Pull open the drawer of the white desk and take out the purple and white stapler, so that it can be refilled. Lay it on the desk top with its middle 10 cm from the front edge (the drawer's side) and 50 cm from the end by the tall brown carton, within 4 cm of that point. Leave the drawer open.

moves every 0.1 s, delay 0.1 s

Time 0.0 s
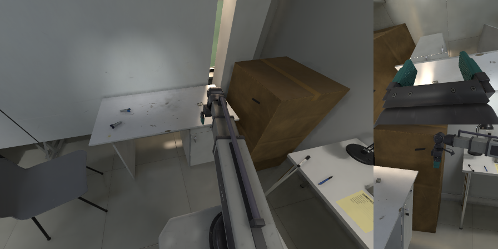C546 R536656410500600500403500477094e536607385

hold
R500501500
R500503500
R500507500e500507500
R500511500e500511500
R500515500e500515500
R500518500e500518500
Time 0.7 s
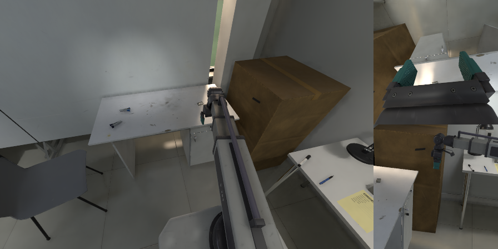C546 R536656410500600500403500477094e536607385

R500522500e500521500
R500525500e500523500
R500528500e500525500
R500531500e500524500
R500532500e500524500
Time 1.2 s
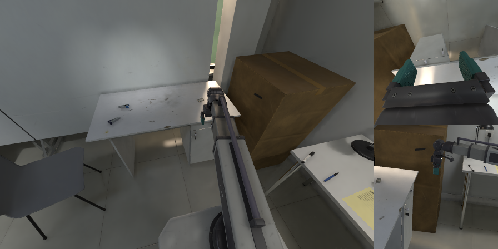C546 R536656410500600500403500477094e536609385

R500530500e500524500
R500531500e500524500
R500532500e500524500
R500531500e500524500
R500531500e500524500
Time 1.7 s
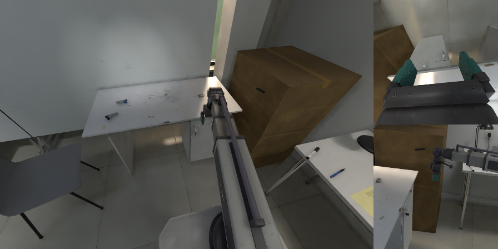C546 R536656410500600500403500477094e536607385

R500531500e500524500
R500531500e500524500
R500531500e500524500
R500532500e500524500
R500532500e500524500
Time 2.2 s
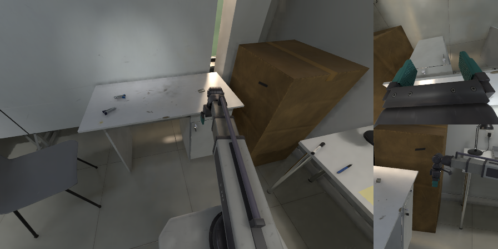C546 R536656410500600500403500477094e536607385

R500532500e500524500
R500530500e500524500
R500531500e500524500
R500531500e500524500
R500532500e500524500
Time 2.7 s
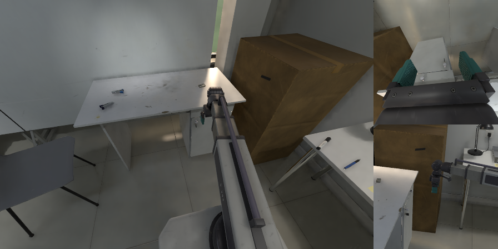C546 R536656410500600500403500477094e536607385

R500532500e500525500
R500531500e500524500
R500531500e500524500
R500531500e500524500
R500530500e500524500
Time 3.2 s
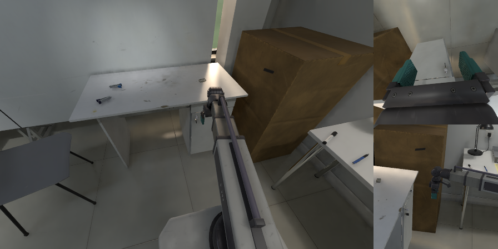C546 R536656410500600500403500477094e536609385

R500531500e500524500
R500531500e500524500
R500531500e500524500
R500530500e500524500
R500531500e500524500
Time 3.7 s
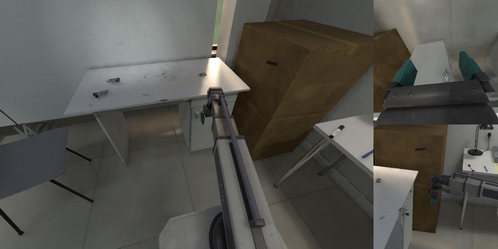C546 R536656410500600500403500477094e536607385

R499531500e500524500
R499531500e500524500
R500530500e500524500
R500528500e500524500
R500525500e500524500
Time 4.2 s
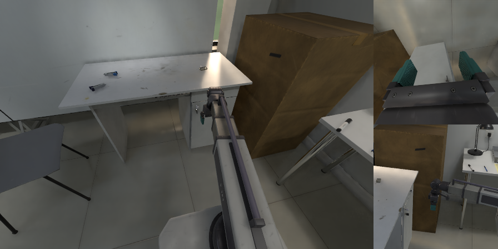C546 R536656410500600500403500477094e536607385

R500521500e500521500
R500515500e500515500
R500509500e500509500
R500504500e500504500
hold
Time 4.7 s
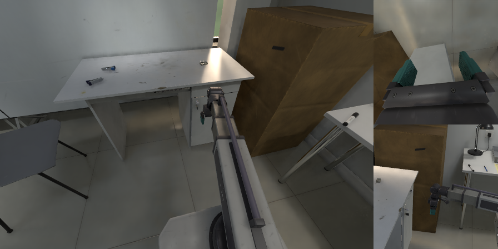C546 R536656410500600500403500477094e536607385

hold
R509500511506500501460
R518499523513500503500
R526496537521500505500
R530491545527500506500
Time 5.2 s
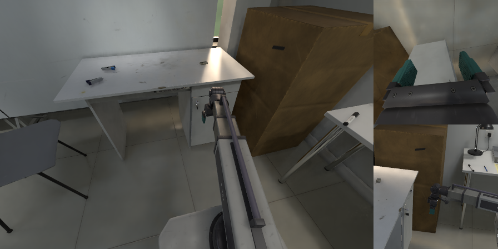C546 R539656414498600507403500477094e539607386

R530486552530500507500
R528480554531500507500
R524475556531500507500
R520470554530500507500
R515472546526501506500
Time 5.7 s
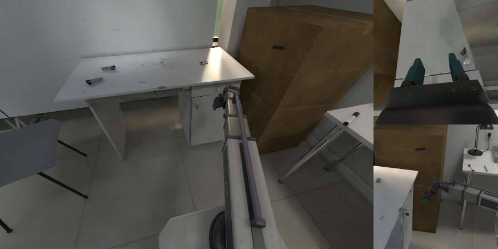C546 R552649439487585551403500477054e554607389

R510477534519501504500
R505486518511500502500
R502493507505500501500
R500497501
hold
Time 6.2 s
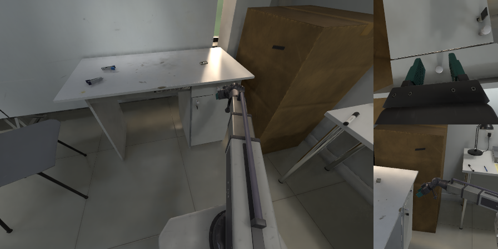C546 R556640453483567572403500477054e560607393

hold
R496498515501500500500
R493497528502500500500
R492496532503500500500
R494496525
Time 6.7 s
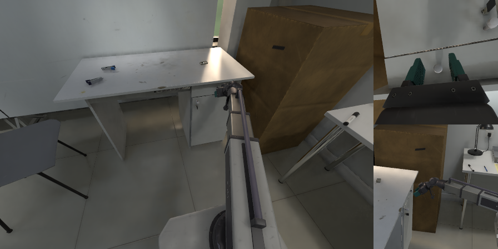C546 R555639460483565574403500477054e559607398

R495497518502500500500
R496498514
hold
hold
R500500500
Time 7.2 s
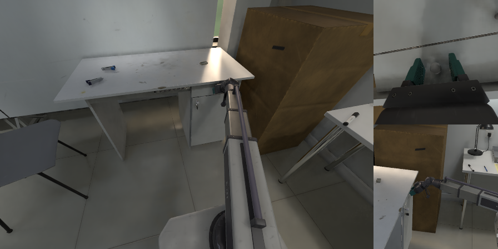C546 R553638467483564575403501477054e557607406

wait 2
R500500500500500500460
R500500500500500500460
R500500500500500500460
hold
R500500500500500500460
R500500500500500500462
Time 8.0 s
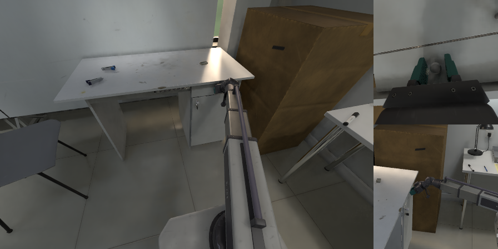C546 R553638467483564575403501477034e557607406

hold
hold
R501500494
R503500484
R507500469
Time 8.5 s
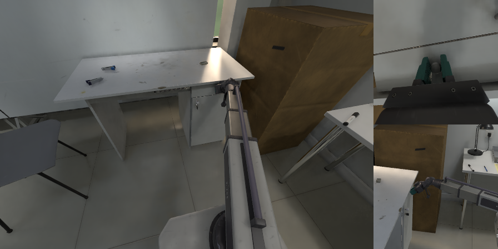C546 R553638466483563575403501477023e558607405

R510500456
R512500447
R513500444
R513500444
R513500444
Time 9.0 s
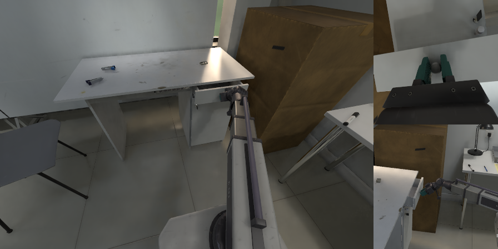C546 R558638446482563575403501477023e561607385

R513500445
R513500445
R513500445
R513500445500501500500
R512500447
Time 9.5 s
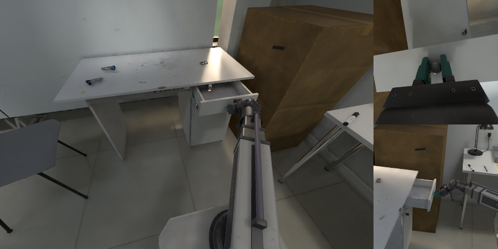C546 R565638416482563575403500476023e565607358

R511500453
R509500462
R507500472
R504500482
hold
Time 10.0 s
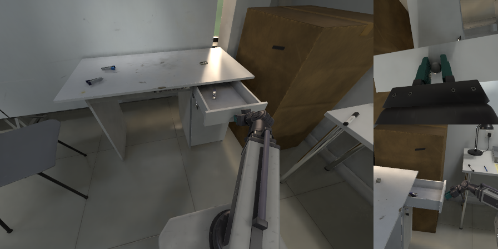C546 R569638397481563575403500476023e568607338

hold
R500500500
hold
R500500500500501500521
hold
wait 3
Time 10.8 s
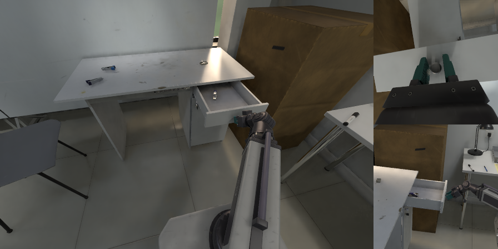C546 R570638395482563575403500476036e568607336

hold
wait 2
R500499500
R500494500e499495499
R500487500e499487500
R500479500e500480500
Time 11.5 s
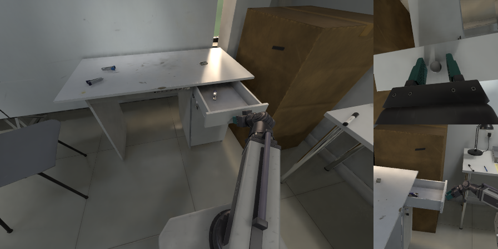C546 R570638396482563575403500477044e568608336

R500473500e500477499
R500468500e500475497
R500469500e500475498
R500470500e500476498
R500472500e500476500
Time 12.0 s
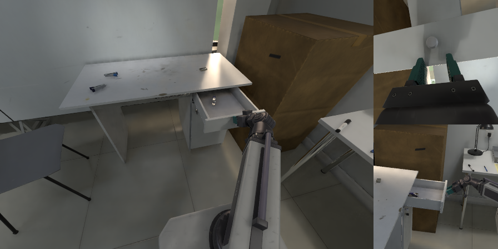C546 R570638396482562576403500477044e568609336

R500472500e500476499
R500471500e499476499
R500471500e499476499
R500472500e499476499
R500472500e499476500
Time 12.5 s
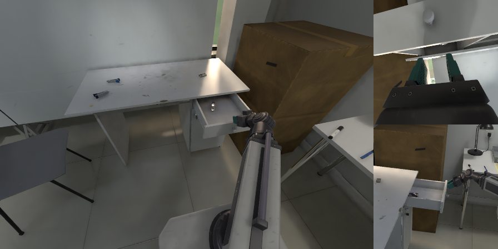C546 R570637396482562577403500477044e568607336

R500473500e499476500
R500477500e499476501
R500483500e499481502
hold
hold
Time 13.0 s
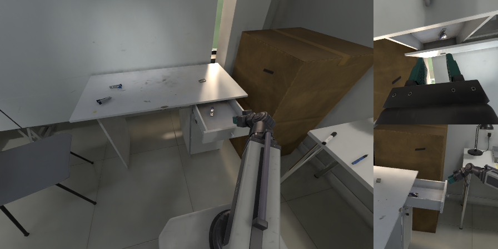C546 R570638396482563575403500477044e568608336

hold
hold
hold
R496501511499502500515
R491503523498505500500
R486506536496507500500
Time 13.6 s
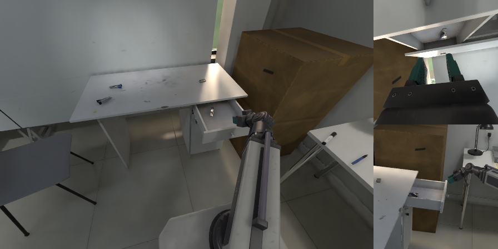C546 R569638397483564575403500478044e568607337

R484507542495508500500
R482507546494509500500
R481507547495510500500
R480507547494510500500
R480507547494510500500
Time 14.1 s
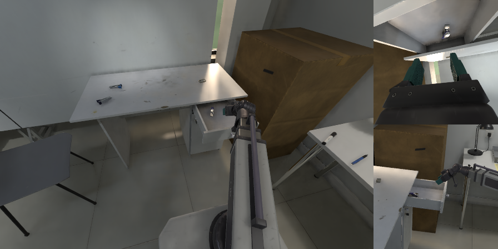C546 R562642417493570571400499492059e559607358

R480507547494510500500
R479507546494510500500
R479507546494510500500
R479506544494509500500
R482505537496508500500
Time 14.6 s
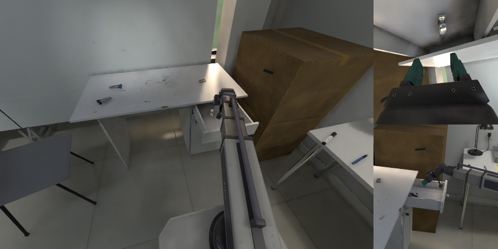C546 R551645441505577563400499510059e546607385

R486504527497506500500
R493502515
R498501505499501500500
hold
hold
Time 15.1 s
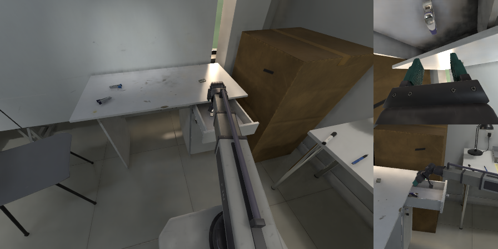C546 R546647452511580559402500518059e540607399

hold
R500501500
R500506500e499506500
R500514500e499514500
R500522500e500521501
R500528500e500524502
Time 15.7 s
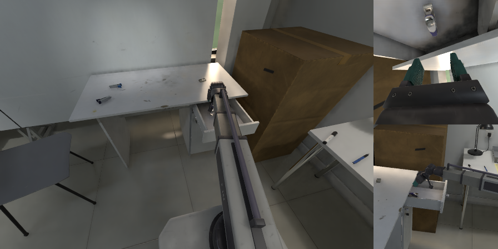C546 R546647452511580558402500518059e540608399

R500532500e500525504
R500531501e500524503
R500529500e500524501
R500530500e500524501
R500529500e500524500
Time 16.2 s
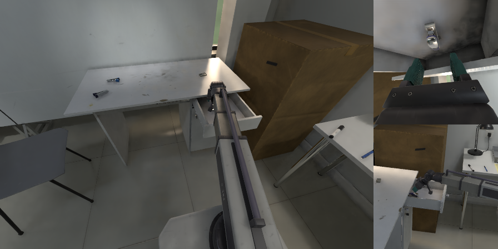C546 R546647452511581557402500518059e540607400

R500528500e500524500
R500528500e499524500
R500526500e499524499
R500521500e499523498
R500512500e499514498
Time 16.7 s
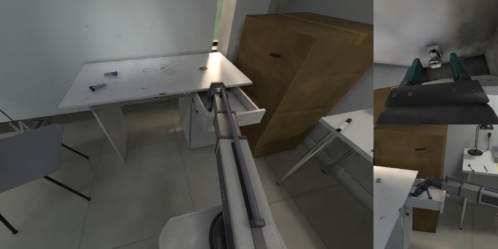C546 R546647452511581557402500518059e540607399

R500504500
hold
hold
hold
R502500510
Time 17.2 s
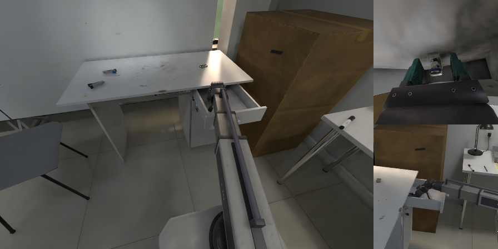C546 R546647452511581558402500518059e540607399

R505500518
R505501520
R504500514
R502500508
hold
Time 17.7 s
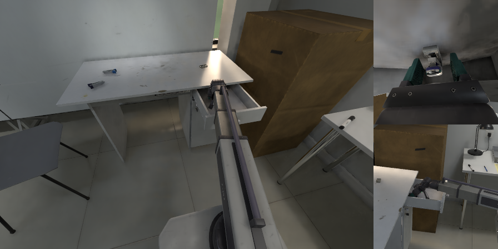C546 R548647459511581558402500518059e541607405

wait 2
R500500500500500500460
R500500500500500500460
R500500500500500500460
hold
R500500500500500500460
R500500500500500500460
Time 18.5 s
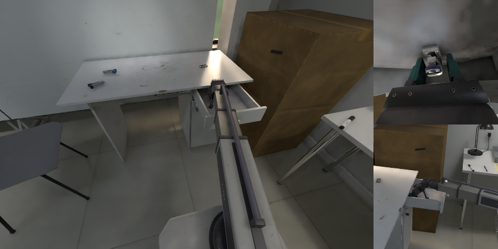C546 R548647460511581558402500518041e541607406

hold
hold
hold
hold
R502498494502500499500
R504495483505500499500
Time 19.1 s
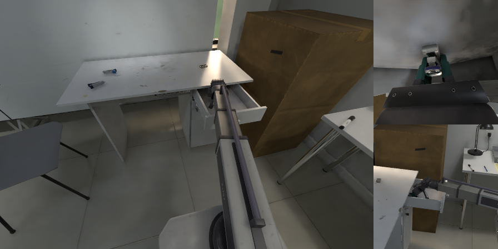C546 R548647460511581558402500518023e541607406

R506493476507500499500
R506493477506500499500
R504496484504500499500
R502498492
hold
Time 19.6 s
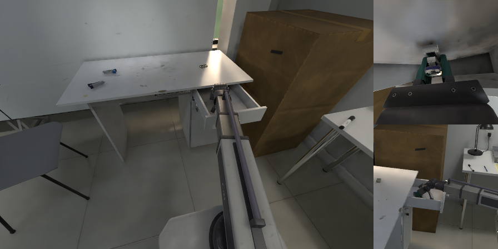C546 R550644451512575565402500518023e543607394

hold
hold
R500498500
R500493500e500494500
R500486500e500486500
R500478500e499480499
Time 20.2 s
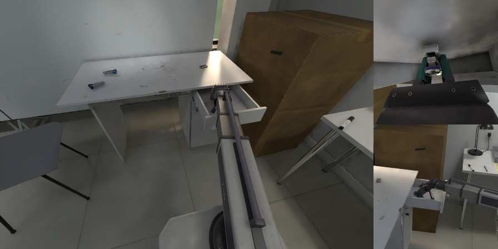C546 R550644450512575565402500518023e543608393

R500471500e499476498
R500468500e499475497
R500469500e499475497
R500470500e499476499
R500471500e500476499
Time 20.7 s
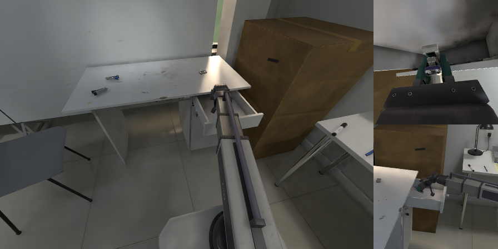C546 R550643450513574567402500518023e543609393

R500472500e500476500
R500471500e500476499
R500471500e500476499
R500475500e500476501
R500482500e500480503
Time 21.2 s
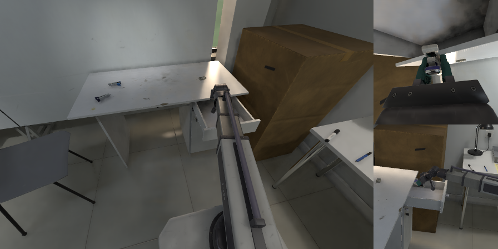C546 R550643450513574567402500518023e543609393

R500490500
R500497500500500500500
hold
R500501500
hold
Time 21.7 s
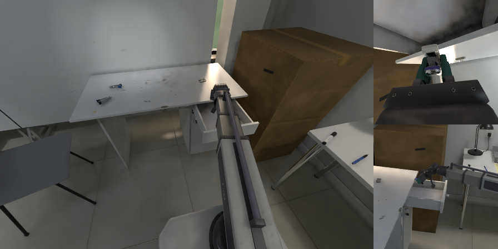C546 R550644450512575565402500518023e543607393

hold
R489500505
R476501510499500500500
R461502516498500500500
R452502519498500501500
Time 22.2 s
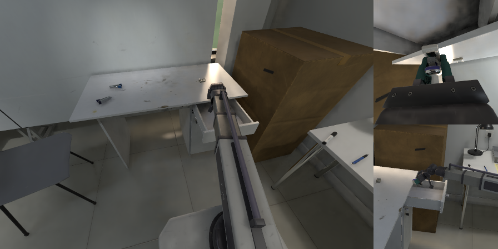C546 R544644453512575565402500518023e539607395

R447502521498500501500
R447502521498500501500
R447502521498500501500
R447502521498500501500
R446502521498500501500
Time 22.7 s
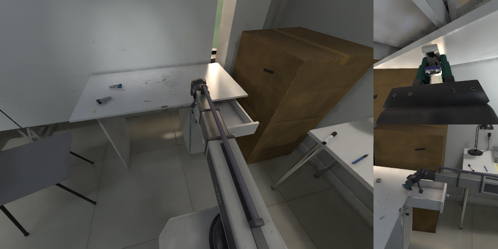C546 R518645463512577562402500519023e518607407

R447502521498500501500
R447502521498500501500
R448502521498500500500
R457502517498500500500
R468502513
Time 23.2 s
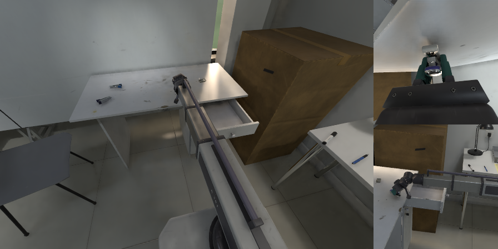C546 R492646473512580559402500519023e495607419

R483501507
R493500502
hold
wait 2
R501502500
R500507500e501506501
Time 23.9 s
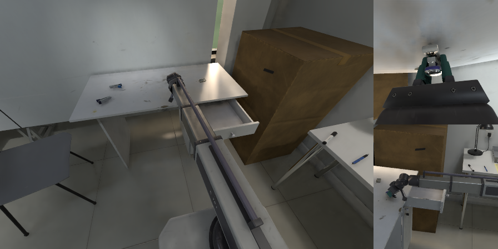C546 R486646476512580559402500519023e488607423

R500512500e500511501
R500512500e500512501
R500507500
hold
hold
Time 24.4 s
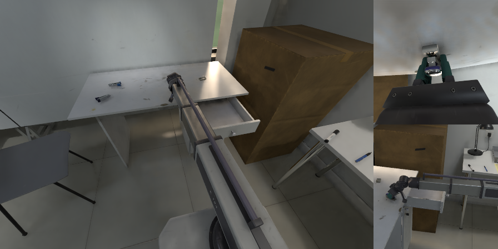C546 R486646476512580559402500519023e488607423

hold
R500500500500500500528
hold
hold
hold
hold
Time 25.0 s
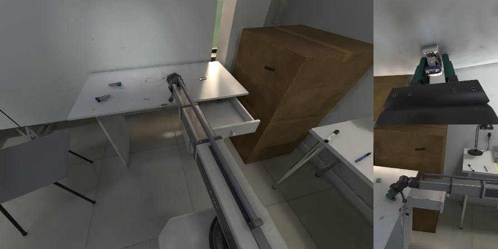C546 R486646476512580558402500519035e488607423

hold
hold
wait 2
R500496500e501495501
R500488500e501488501
R500479500e501480500
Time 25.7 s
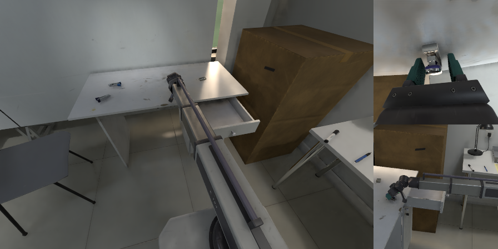C546 R486647476512580558402500519051e488608423

R500472500e500476498
R500469500e500475497
R500470500e500476498
R500470500e500476499
R500471500e500476500
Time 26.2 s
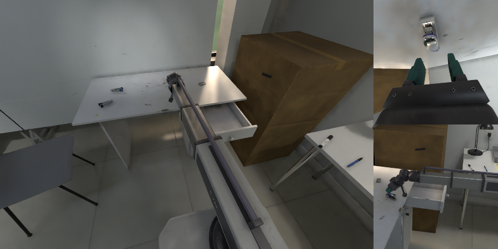C546 R486646476512579560402500519051e488609423

R500472500e500476500
R500475500e501476502
R500480500e501478503
Re501487502
hold
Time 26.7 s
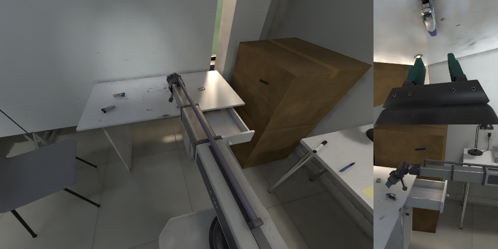C546 R486646476512580559402500519051e488608423

hold
hold
hold
hold
hold
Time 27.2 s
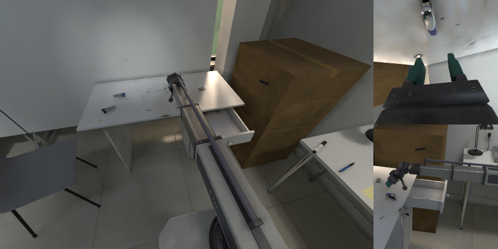C546 R486647476512580558402500519051e488607423

hold
hold
hold
hold
hold
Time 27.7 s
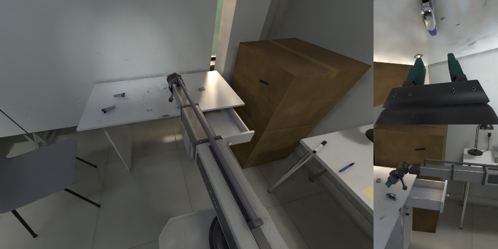C546 R486646476512580558402500519051e488607423

done
